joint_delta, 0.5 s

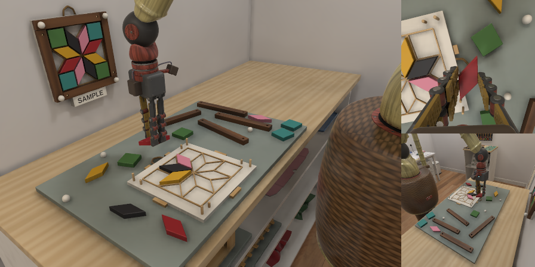R joints -20 30 25 88 0 35 -64, 603 209 98, 1 0 -100, 99 -11 1, 32. Torso joints 292. Base. Camera 17 668 477, 59 -66 -46, -76 -65 -4

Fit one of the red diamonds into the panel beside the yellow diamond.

R416389557643504419139469 B500500500
